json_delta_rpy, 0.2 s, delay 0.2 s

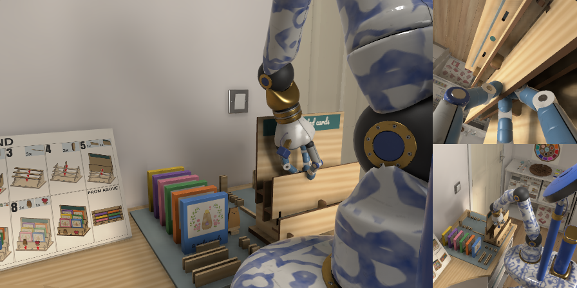R 395 -192 174, 1 -41 -91, 100 4 -1, 0, tips 0 -11 146, 4 4 146, -6 4 145. Base. Camera -114 326 382, 86 -47 -19, -48 -88 -1

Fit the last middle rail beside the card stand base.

{"arm": {"position": {"x": 0.6, "y": 0.2, "z": -5.0}, "rotation": {"roll": 0.2, "pitch": -2.3, "yaw": 0.4}, "grip": 0.22}}
